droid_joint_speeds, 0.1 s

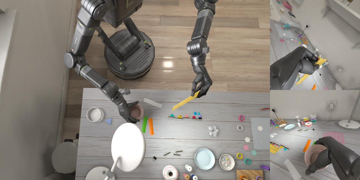R joints 4 46 6 107 37 -52 69, 521 -403 75, 47 49 -74, 73 -69 0, 94, tips 14 -11 123, 22 97 126, 4 98 126, -12 97 122, -28 93 108. L joints 84 8 -77 74 26 -35 138, 658 -171 306, 25 -94 -24, -95 -28 10, 0, tips 17 -38 124, 25 -50 125, 4 -53 125, -12 -52 121, -27 -50 109. Torso joints 243. Camera 563 -466 1056, -15 14 -98, 69 73 0

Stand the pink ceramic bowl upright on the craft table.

[-0.64, 0.05, 0.33, 0.17, 0.27, 0.30, -0.22, 0.18, 0.000, 0.000, 0.000, 0.000, 0.000, 0.000, 0.000, 0.000, 0.000, 0.000, 0.000, 0.000, 0.000, 0.000, 0.000, 0.00, 0.00, 0.00, -0.01, 0.01, 0.01, -0.01, 1.00, 0.000, 0.000, 0.000, 0.000, 0.000, 0.000, 0.000, 0.000, 0.000, 0.000, 0.000, 0.000, 0.000, 0.000, 0.000, 0.000]
